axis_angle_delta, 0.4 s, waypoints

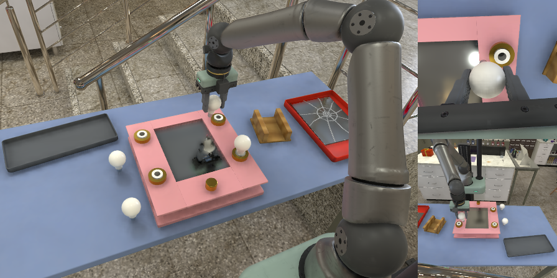R 593 43 1003, 0 1 -100, 3 -100 -1, 45. Base. Camera -72 414 1626, 62 -34 -71, -41 -91 8

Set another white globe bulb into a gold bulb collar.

position: 0.5 -2.4 -0.4; rotation: -0.57 0.07 0.82 10.4; gripper: 4.3
base: 0.0 0.0 0.0
